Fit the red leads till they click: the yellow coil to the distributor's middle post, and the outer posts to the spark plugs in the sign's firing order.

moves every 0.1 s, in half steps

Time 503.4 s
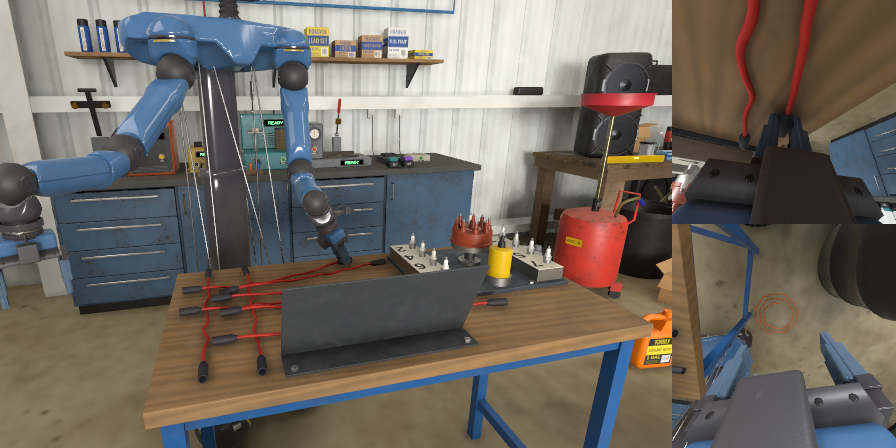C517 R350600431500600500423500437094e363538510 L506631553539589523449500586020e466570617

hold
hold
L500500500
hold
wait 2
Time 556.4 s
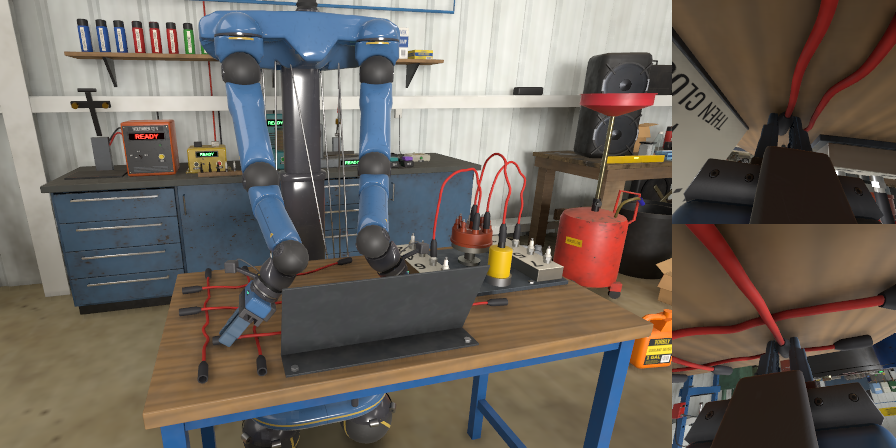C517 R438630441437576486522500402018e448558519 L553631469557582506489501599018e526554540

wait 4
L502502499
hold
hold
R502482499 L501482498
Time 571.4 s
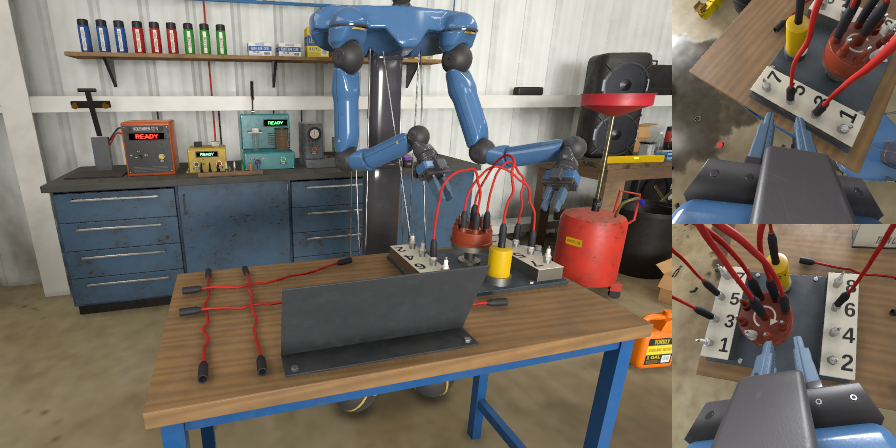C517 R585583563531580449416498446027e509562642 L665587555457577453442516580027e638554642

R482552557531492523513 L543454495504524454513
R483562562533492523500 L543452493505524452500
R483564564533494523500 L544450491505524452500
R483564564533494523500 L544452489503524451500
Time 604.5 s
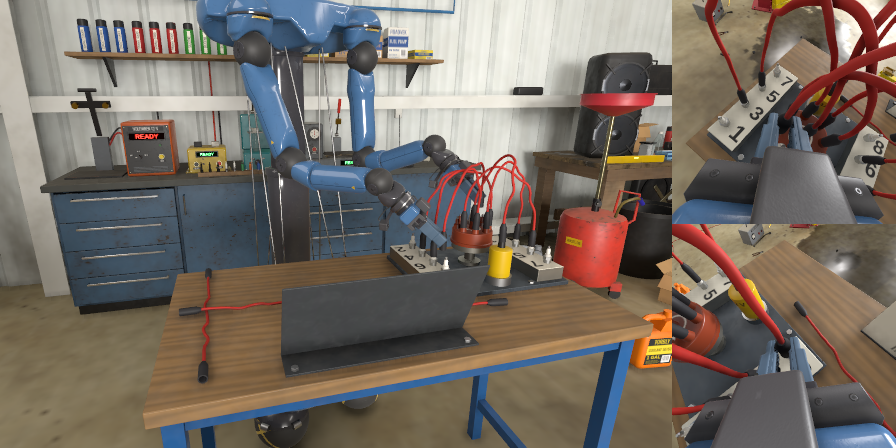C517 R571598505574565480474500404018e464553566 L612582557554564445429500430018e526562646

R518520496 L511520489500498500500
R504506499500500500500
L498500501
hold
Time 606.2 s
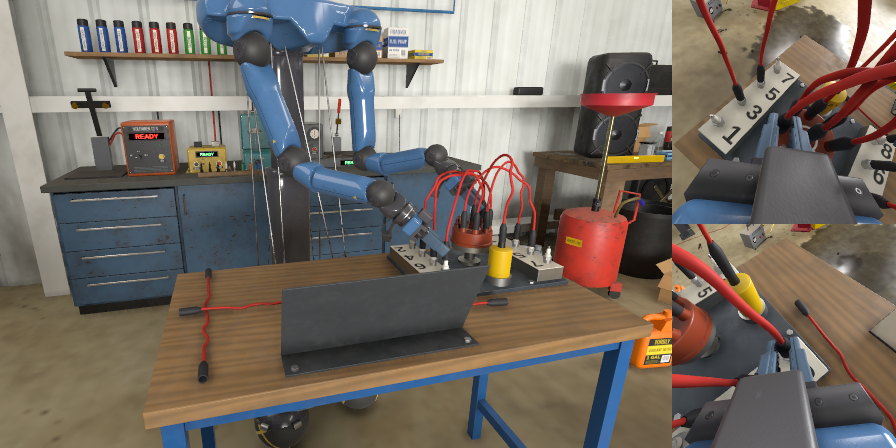C517 R573604505575563480474500403018e466552564 L613589556554563445429498429018e526561646

R501526498501500502500 L501528498501500502500
R499530498503500505500 L501530498503500503500
R499544498504500509500 L501546498507500506500
R499556496505500512500 L501556496509500511500
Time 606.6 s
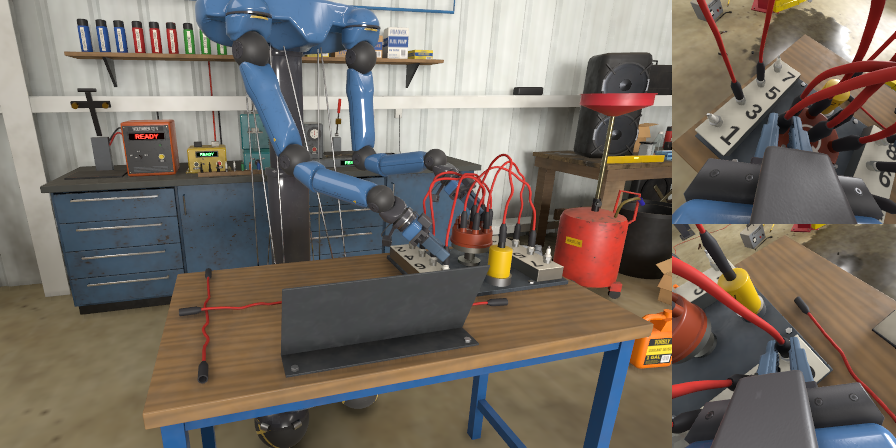C517 R573607505575562480474500403018e468551562 L613591556555562444429499429018e527561646

R499562496505500514500 L501562496511502513500
R500562494 L501566496513502514500
R498558493507500514500 L501560496513500514500
hold
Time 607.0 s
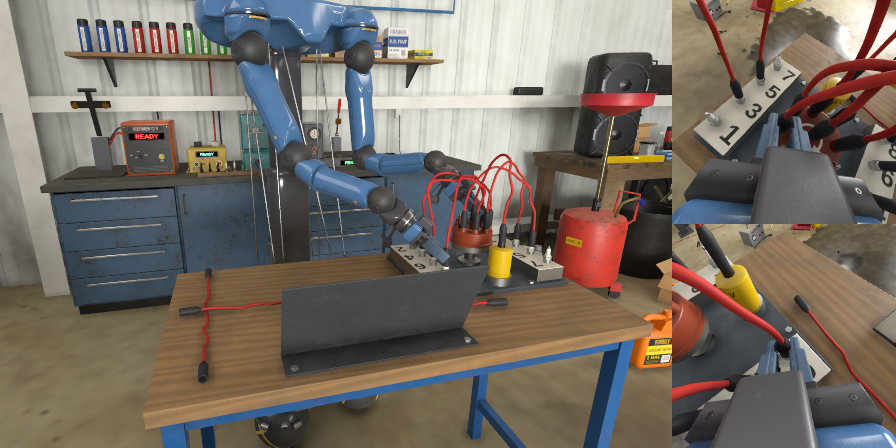C517 R573608505575563480474500403018e470549561 L613593556554562444429499430018e528561645

hold
R499536498502500507500 L501536498508500510500
R498514501502500501500 L500514500503500505500
R498500501502500501500 L500500500
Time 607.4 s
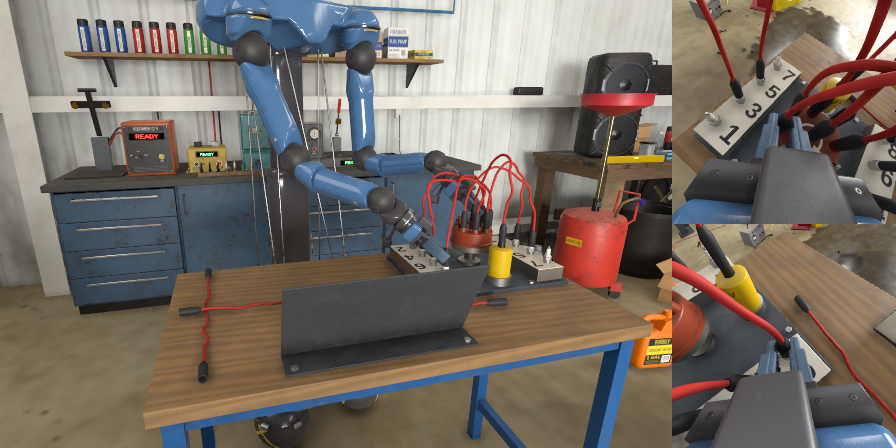C517 R573608505575563480474500403018e468551563 L613593556554563444429499430018e526562646

R498492501500502500500 L498492499501500502500
R498488501 L498490499
hold
R496488501501500498500
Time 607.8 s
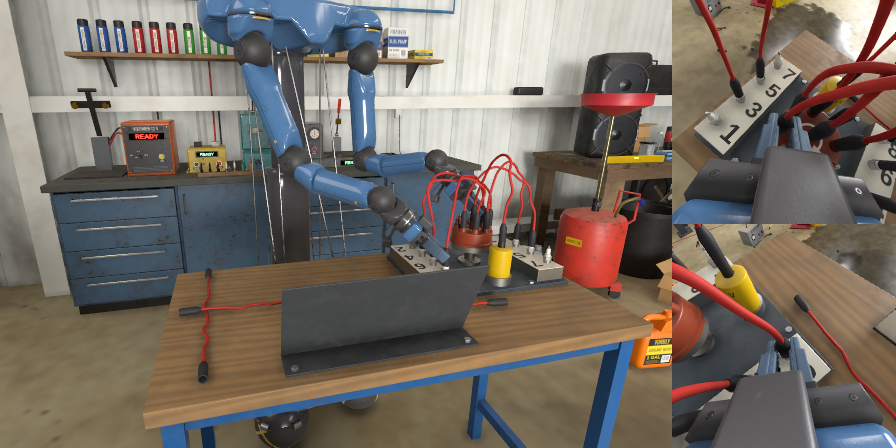C517 R573608505575563480474500404018e467552564 L613593556553564445429499430018e526562646

hold
hold
R497492503501500498510 L498492501498500499510
R499496504501500498509 L499494502498500499509
L499496502
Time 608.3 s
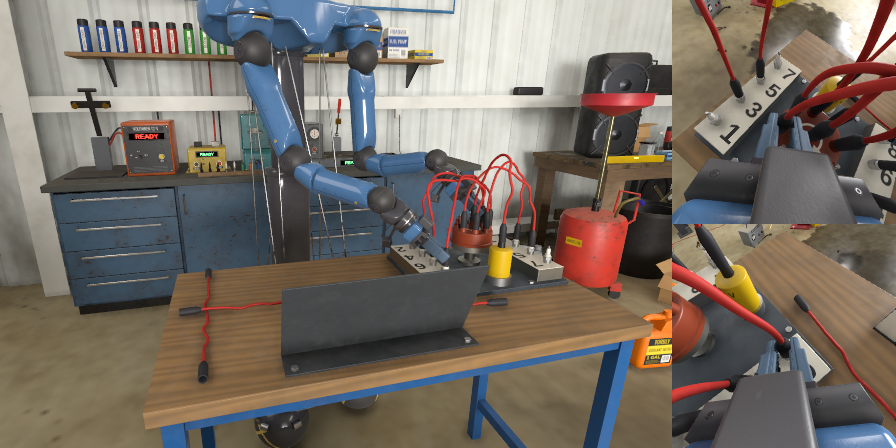C517 R573608505575563480474500404018e467552564 L613592556554564445429499430025e526561646

R498498501
L498506501
R500500500 L498504501
R491492504 L492494508
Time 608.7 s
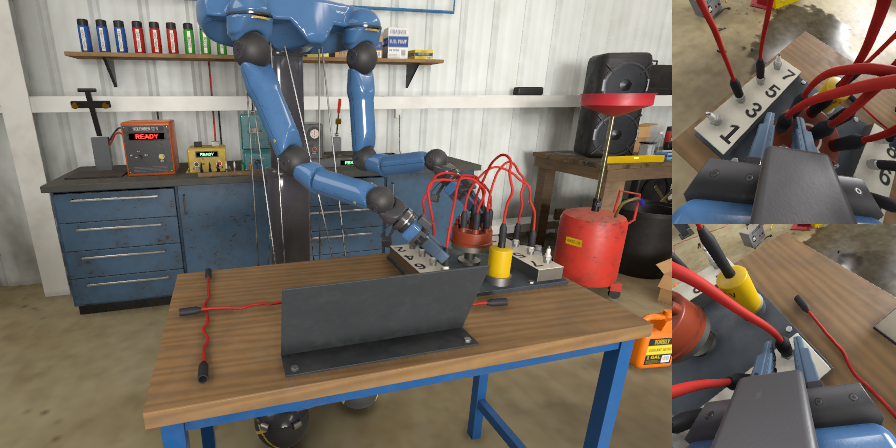C517 R573608505575563480474500404027e467552564 L613592556554564444429498430027e526561646

R478480506 L483482518
R462466510 L472466528
R451454514499500502500 L461454535502502499500
R441450513495496509500 L448450540509506498500
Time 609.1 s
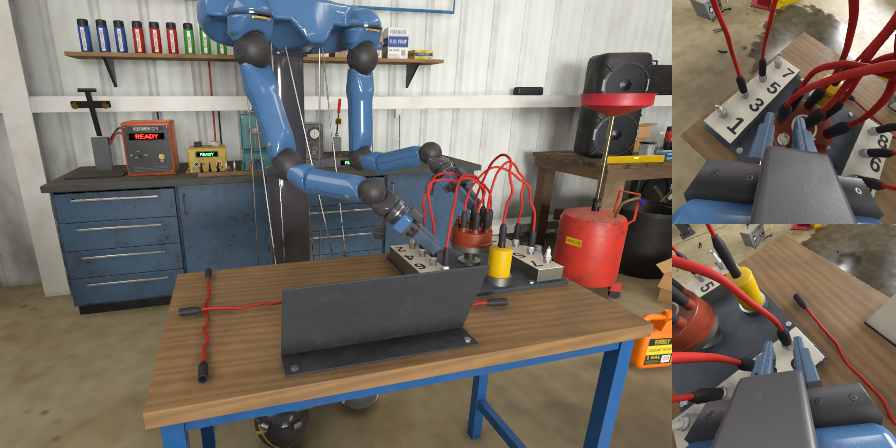C517 R566601507575563480474500403027e459556568 L607586562553564445429499430027e521562651

R436454507491494516500 L436458539515512498500
R433476496489492524500 L421484530525520499500
R431500486487490534500 L405512522534526499500
R429520479486488538500 L394536515538528498500
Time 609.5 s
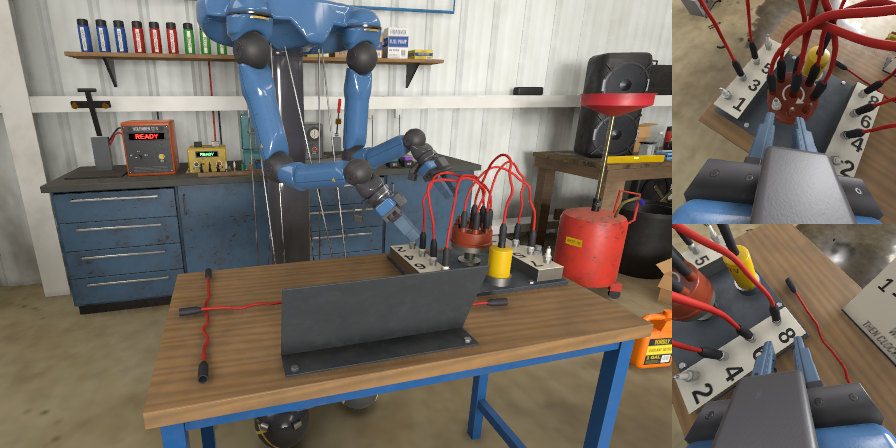C517 R551595507564574478481488403027e453558572 L590581569547573450420511441027e516561659

R428534474486486538513 L390552509538528496513
R427540472484486537500 L388558509538528496500
R427542472484488537500 L387560511540530496500
R429548472486488538500 L391562514540530496500
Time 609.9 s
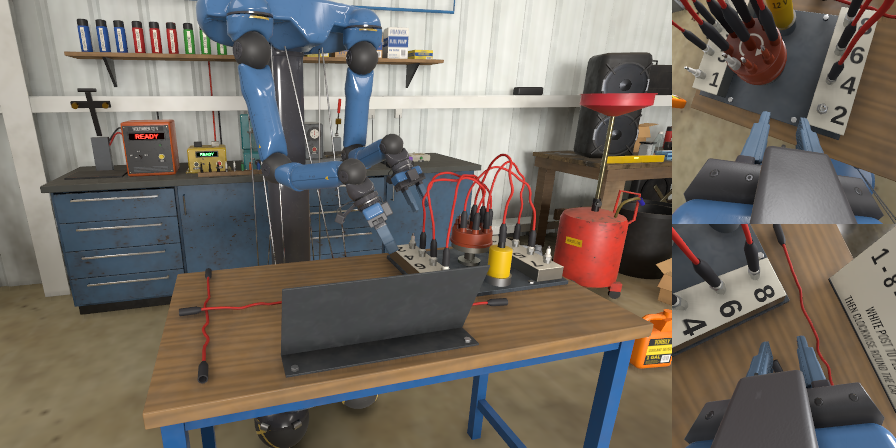C517 R535603501544586474496473404040e452558571 L566593571540584464410528465040e517560666

R433554473486488538500 L394566515540530496500
R436556474486488538500 L399570512540528496500
R438556475486488536500 L406570512538528498500
R446548477488490530500 L418560511532526498500
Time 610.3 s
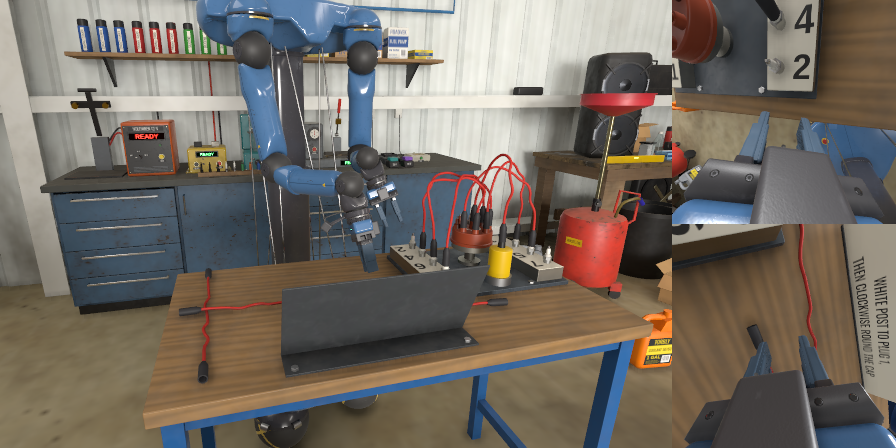C517 R520615495522592468514464408040e451558571 L544607574537591481407537494040e522560665

R459538485490494522500 L433548509525520499500
R477520492494496513500 L461528506515512500500
R492506498
L498500499502500501500
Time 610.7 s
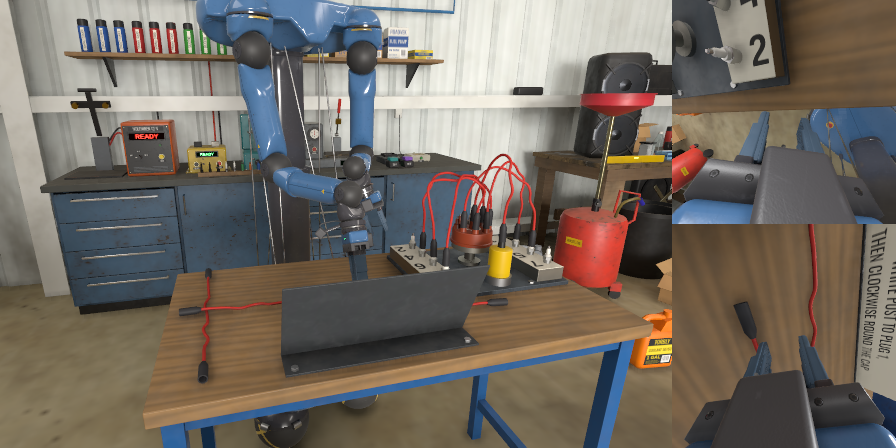C517 R515621492513592464521462410040e451558571 L535614575537592488408538508040e524561661

L500500500
hold
B501500499
B504498491
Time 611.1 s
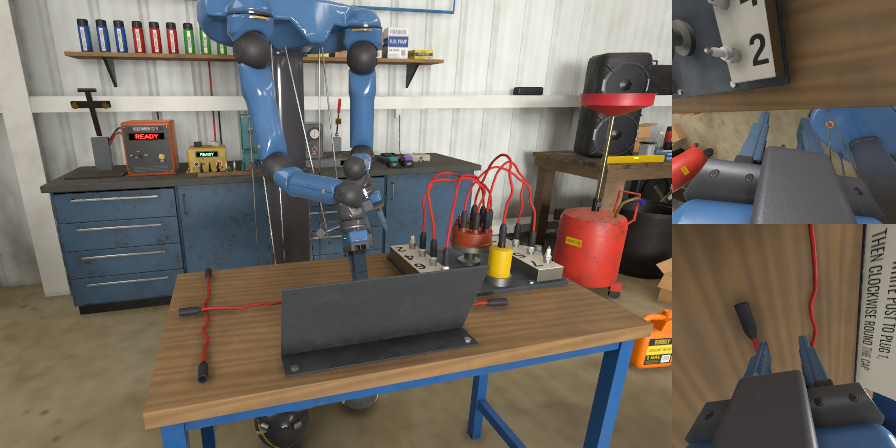C517 R515621493513592464521462410040e451558571 L535614575537592489408538508040e524561661

B510494476
B517489459
B522485445
B525482437
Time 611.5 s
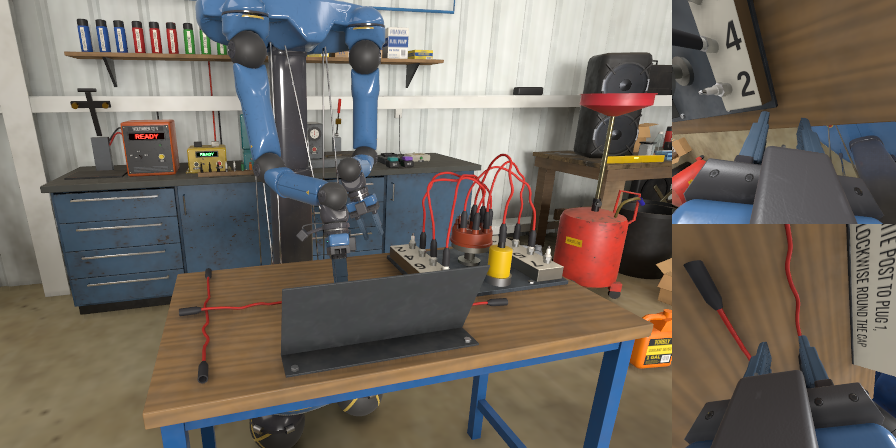C517 R499620481509592463511462408040e444558565 L528614561535592484409538518040e526561647

B526481435
B525482438
B521485446
B515489458
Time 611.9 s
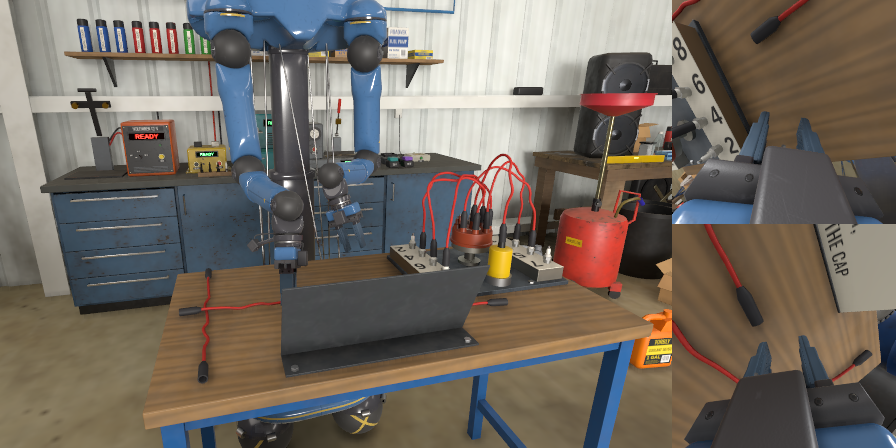C517 R468621463502593462493463407040e431558557 L512614536532592479414538535040e527561622

B509493475
B503498491
hold
hold
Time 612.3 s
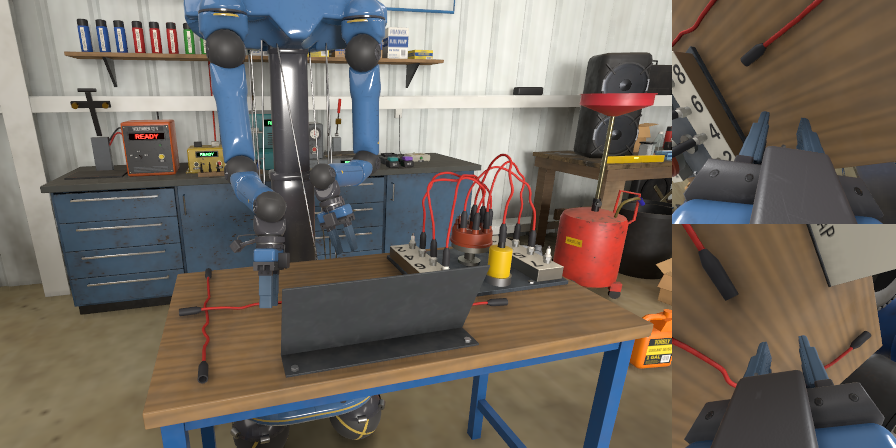C517 R460621461500593462489462408040e427558556 L507614532531592477416538539040e526561616

hold
hold
hold
hold
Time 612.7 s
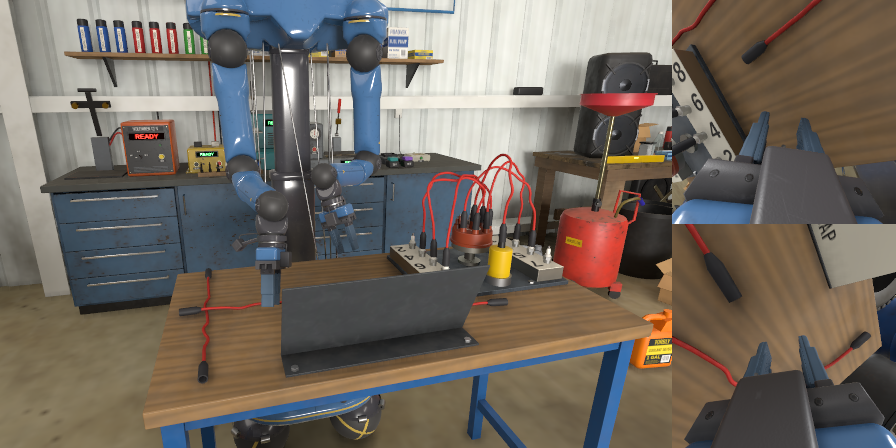C517 R460621461500592462489462408040e427558556 L508614532531592477416538539040e526561616

hold
hold
R481496507504498509500 L491500502506508493500
R459494512507496521500 L481502501512516485500
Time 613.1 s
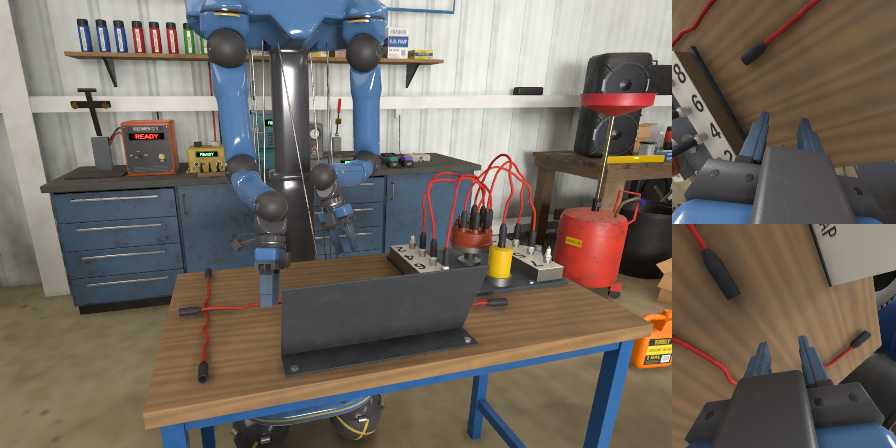C517 R459620462498593463491463408040e427558556 L507614532532592478418539541040e526561615

R441494513509496527500 L474504495518522478500
R430492514512494532500 L474504489523524475500
R423490516513492535500 L482504481530526475500
R422490518515494537500 L499506473533528478500
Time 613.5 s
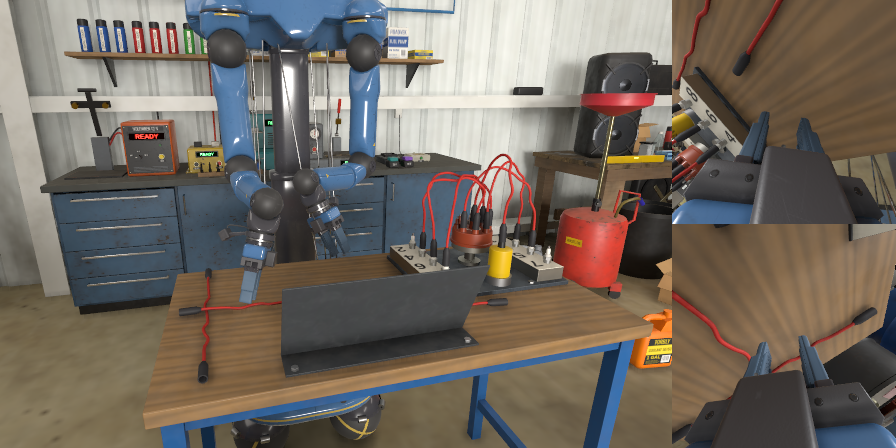C517 R444619465478593470503470405040e426558556 L502615530545588487434543562040e520562604

R422488520515494537500 L516506463534528482500
R422488520515494537500 L531506455535526485500
R422490520515494537500 L546504446539524488500
R422494518513492537500 L554502440539524488500
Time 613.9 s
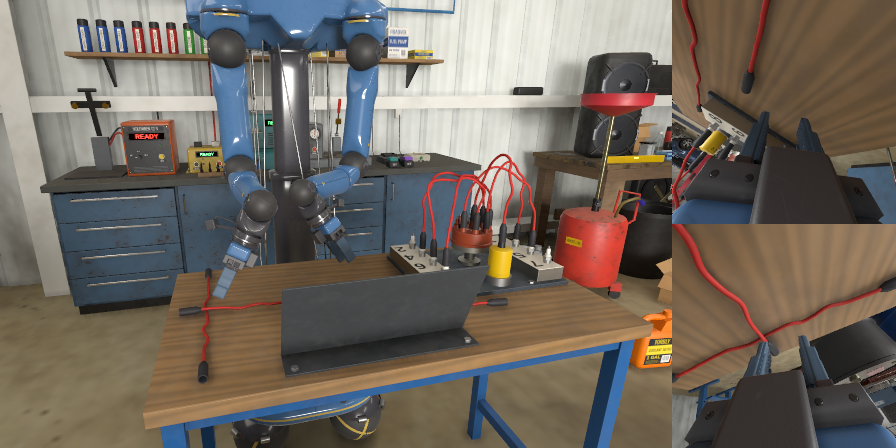C517 R427616469454586478515483403040e426558556 L508616520554584501454529584040e513560590

R425498517513492535500 L557500437538524490500
R429500518514494533500 L557498437538524492500
R442500515511496530500 L550498445533520494500
R456500511508496523500 L538498459526514497500
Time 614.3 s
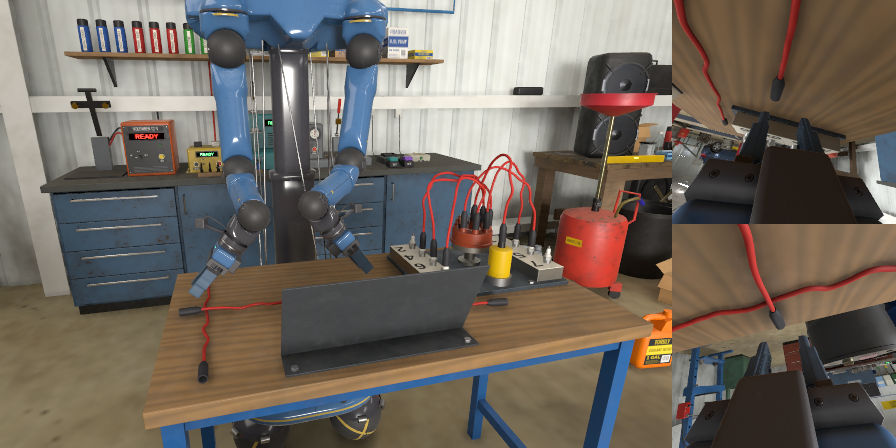C517 R412616473435574483522497402040e424559557 L520617507560578514470506595040e510554573

R476498506505498514500 L521498477513508497500
hold
hold
hold
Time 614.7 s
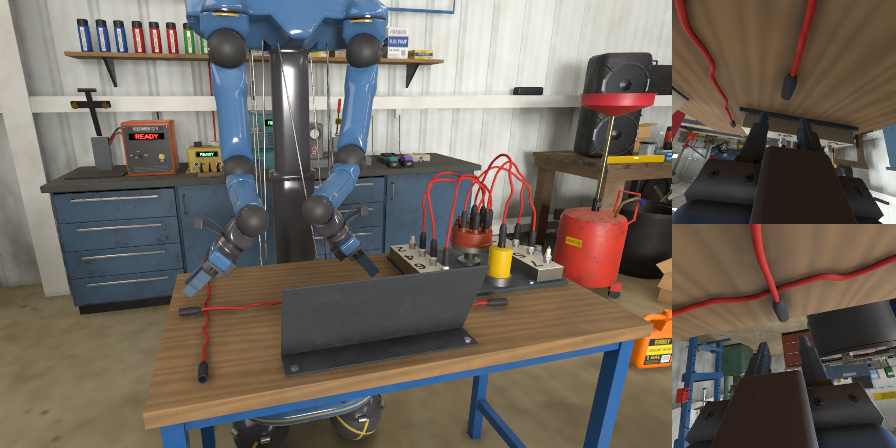C517 R408616473431570484523500403040e424559557 L523616504562577517473500596040e509552568

L499500502500500500500
hold
R498500499
R498500501
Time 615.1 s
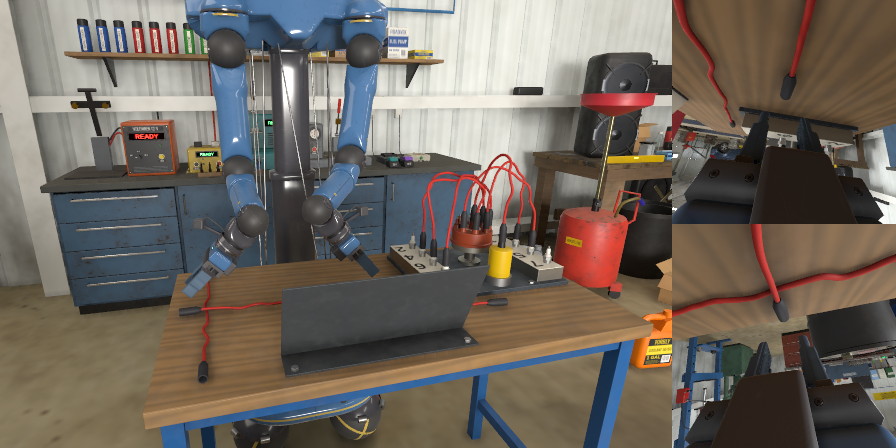C517 R408616473431570484523500403040e424559557 L523616504562577517473500596040e509552568

hold
hold
hold
R501514498500498500491 L498514499500500500491
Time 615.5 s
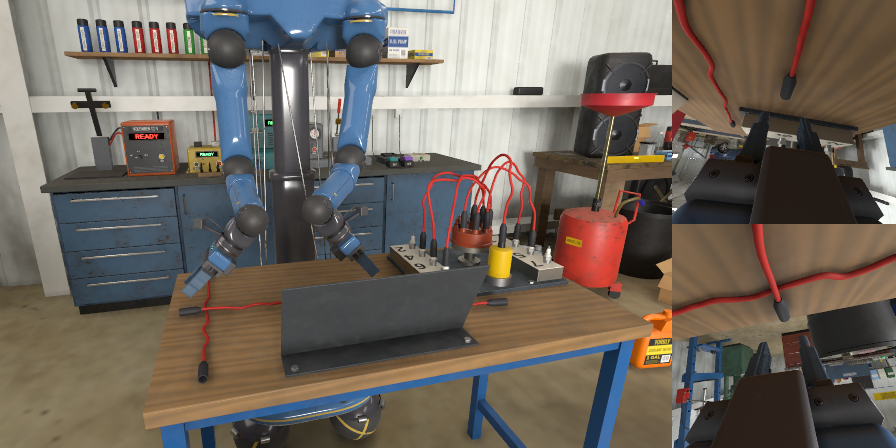C517 R408616473431570484523500403040e424559557 L523616504562577517473500596040e509552568

R501530496500496500500 L498528499
R501538496499496498500 L497538497
R501542496499496498500 L497542497500502500500
R501540498500496500500 L498538499
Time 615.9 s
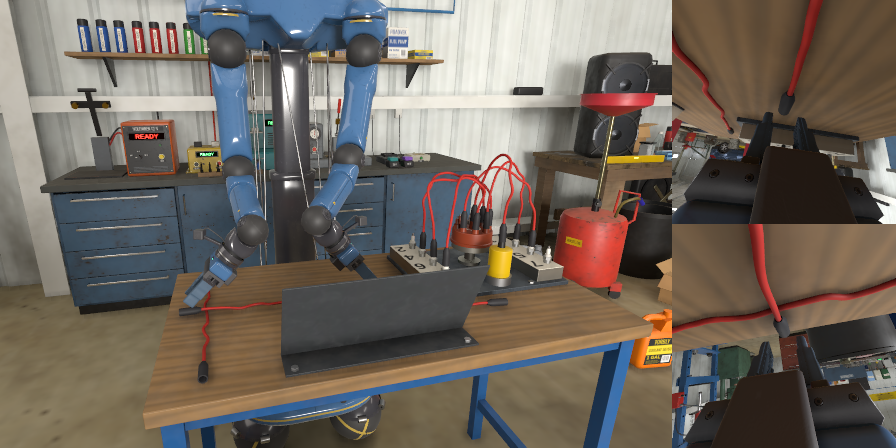C517 R408624473432571482526500403031e424558556 L523624503562576517474500597031e508550565

R501532498 L500532500
R501524498 L499526502
R500518500 L500518500
R499510502 L500510500
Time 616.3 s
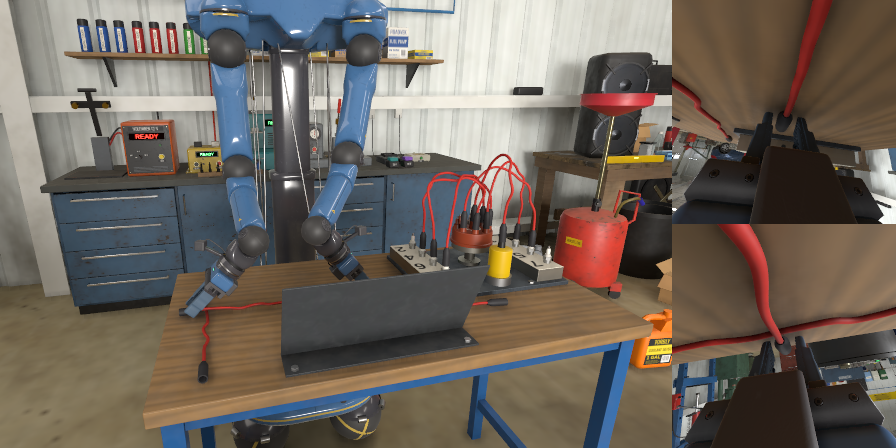C517 R408630472432571481527500404031e425558554 L523630503562576517474500597031e507548561

hold
R499502502500500500469 L499500502499500502469
hold
L500500500
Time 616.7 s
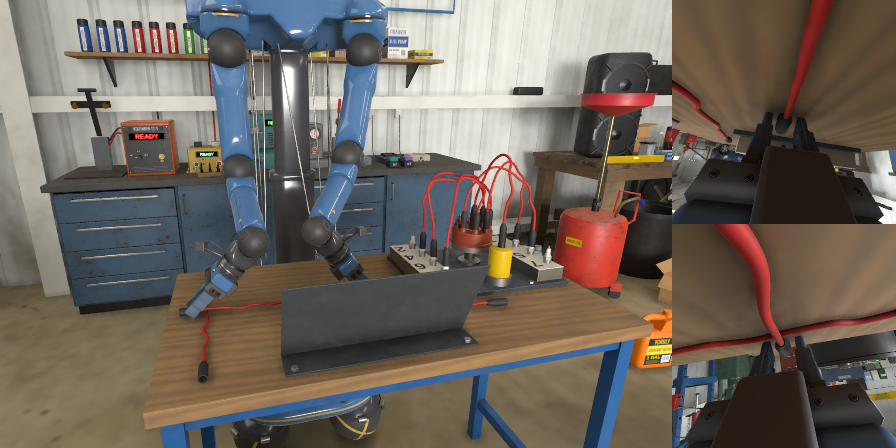C517 R408630472432570481527500404031e425558553 L523631504562577516474500597027e507549562

R500502500501500498500
hold
hold
hold
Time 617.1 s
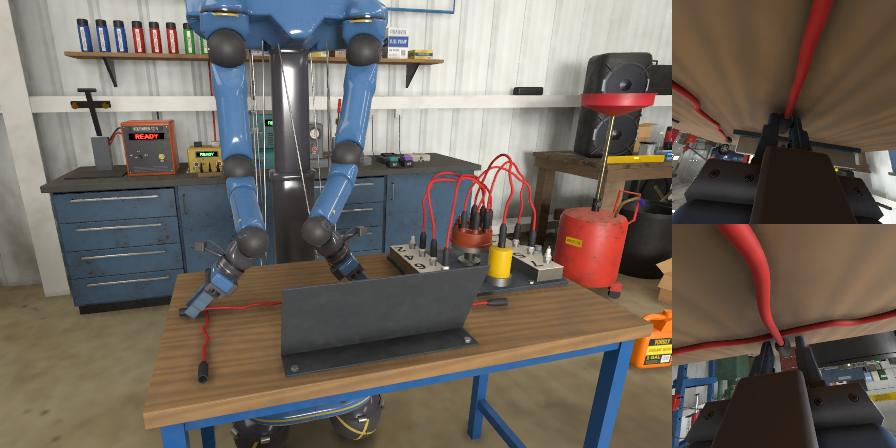C517 R408630472432571481527500404031e425558553 L523631504562577516474500597018e507549562

hold
hold
hold
hold
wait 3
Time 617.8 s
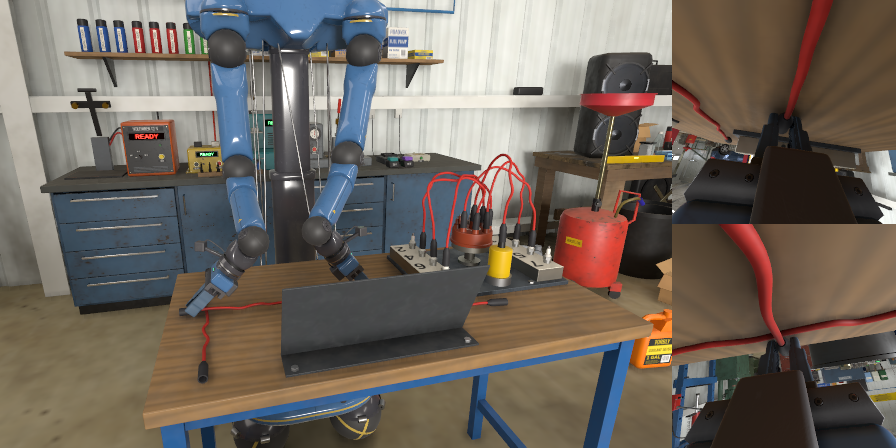C517 R408630473432571481526500404018e425558554 L523631504562577516474500597018e507549562

L497500497
hold
hold
hold
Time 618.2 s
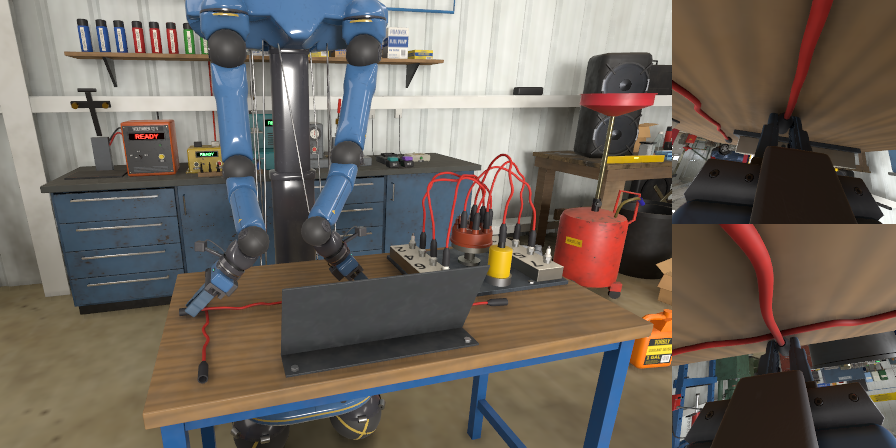C517 R408630473432571481527500404018e425558554 L522631503562577516474500597018e507548561

R502482499 L499482498
R504458499498500499500 L497458497498500499500
R510436501493502496500 L497438497492500500500
R515420500486504492500 L501422496485498500500
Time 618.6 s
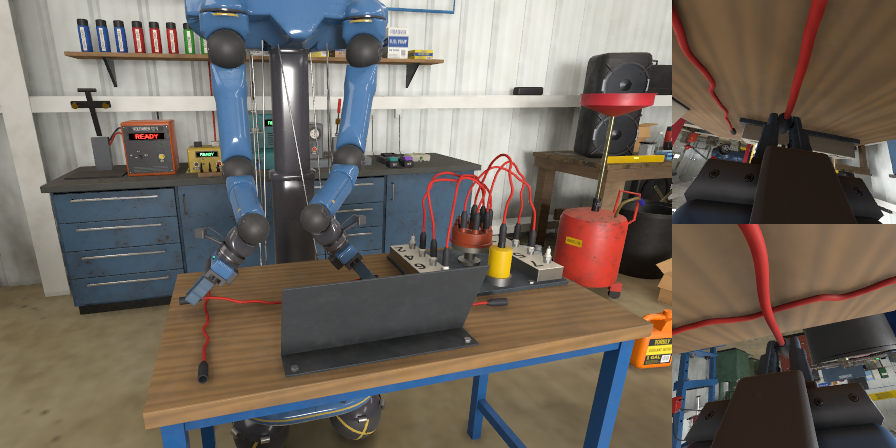C517 R410620472434572479526495403018e424559557 L522620502561578513474504597018e508551567

R523402498476506489500 L508406492475496500500
R531390494467508485500 L516396488465494499500
R536386489462510479500 L524390488459492499500
R541386488458510478500 L531386486457490499500
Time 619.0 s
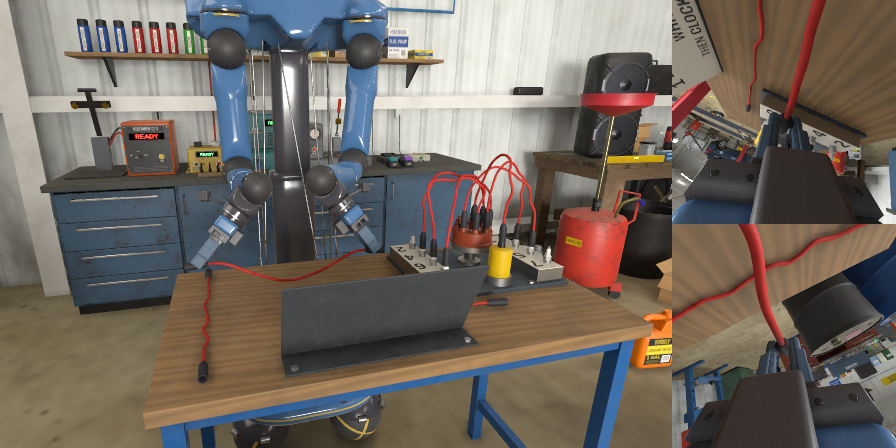C517 R417596471442573464517468407018e422560565 L525597500561579495470529591018e512557578

R545386487458510478500 L535384485455488498500
R547386486458510478500 L537382485453486498500
R547384486459512476500 L539380486453486498500
R547384486457510476500 L540378484453486498500
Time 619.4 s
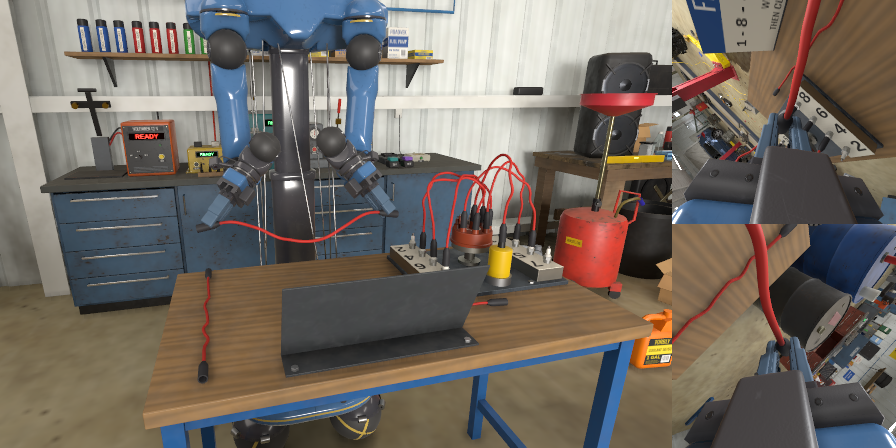C517 R427571468451568446502439421018e423561566 L533572497563573474462558572018e515558584

R547384486457510476500 L540380484453486498500
R547384486459510476500 L541380486452486500500
R547386488459510476500 L543382487451486499500
R546388492459510476500 L543386487451488497500
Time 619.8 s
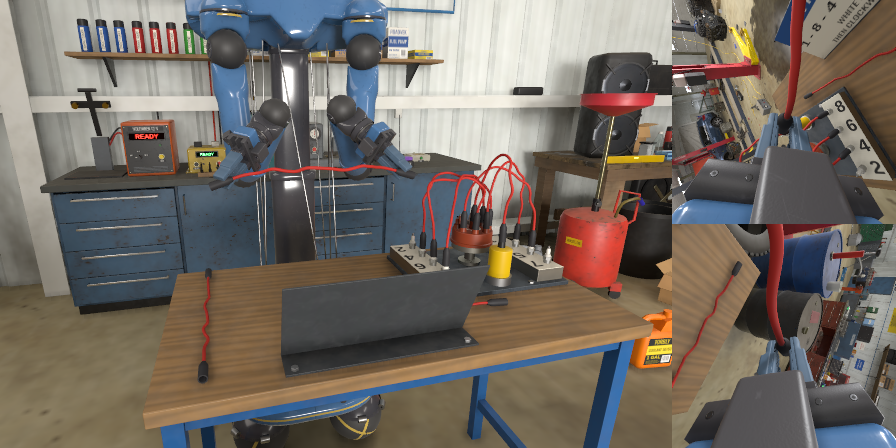C517 R438546465458557429483418445018e427560562 L542546494567560457456579542018e516558583

R545392494459510476500 L541392488451490497500
R540398496463508477500 L540398490451492499500
R534414497468506481500 L535412493456494501500
R528432497475504485500 L526430495467496499500
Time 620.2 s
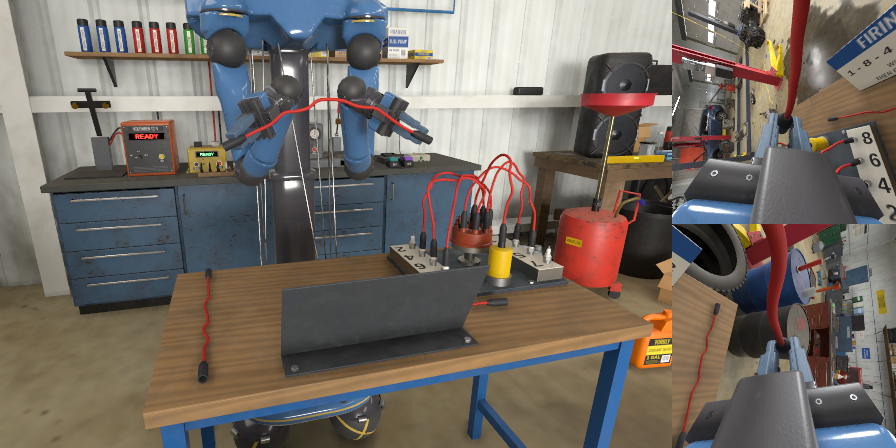C517 R446525465461543419467411469018e434557557 L551525492570543443455588511018e517558581

R515460498486504492500 L516462496482498499500
R504488499495502497500
L498498499
hold
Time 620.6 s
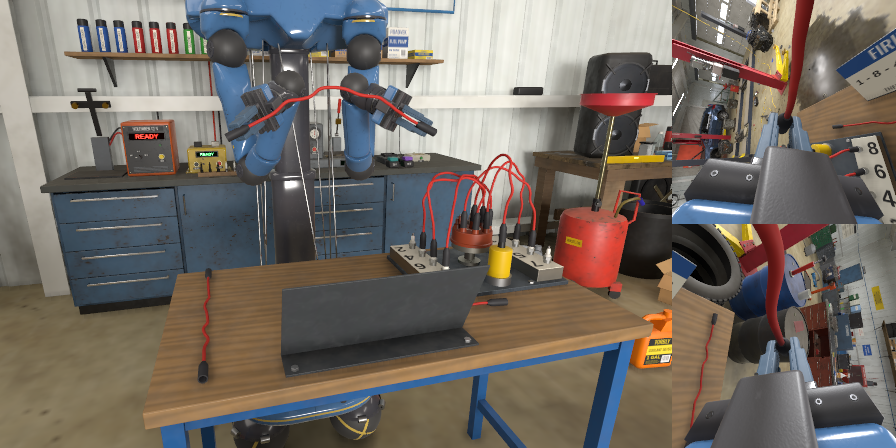C517 R447522464461541417464411473018e436557555 L552522492570540441455589506018e518558580

hold
hold
hold
L499502502
L499500502
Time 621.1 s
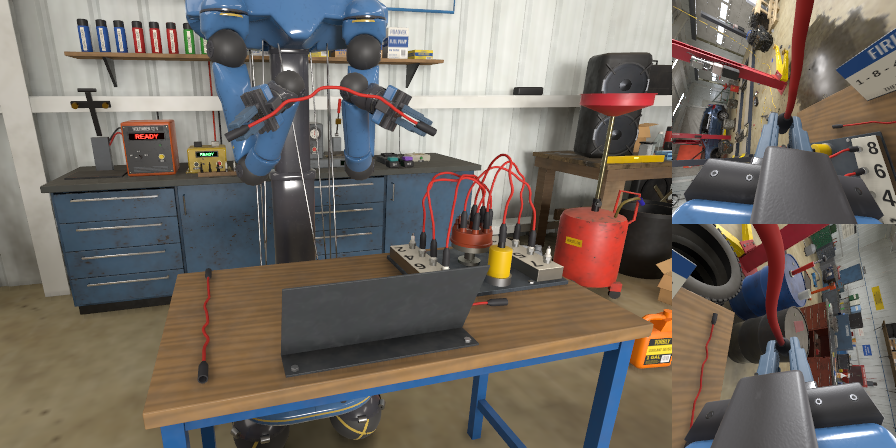C517 R447522464461541417464411473018e436557555 L552522492570540441455589506018e518558580

hold
hold
hold
B500501500
B499503499
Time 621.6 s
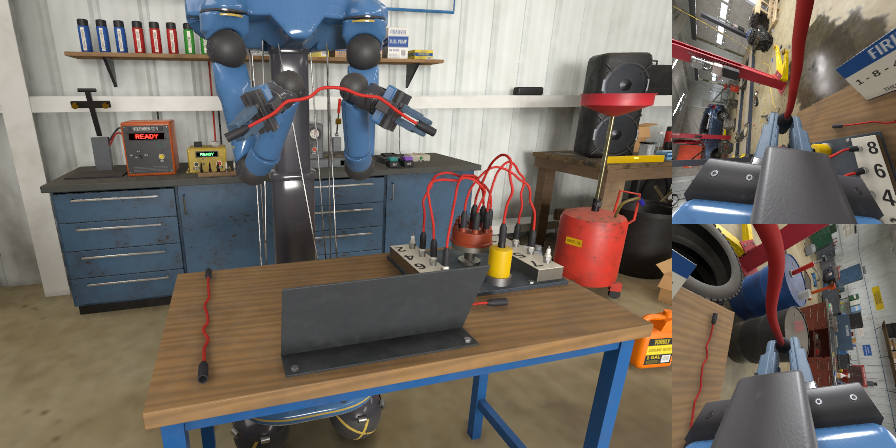C517 R447522464461541417464411473018e436557555 L552522492570540441455589506018e518558580

B497508499
B496512498
B495516497
B493520496
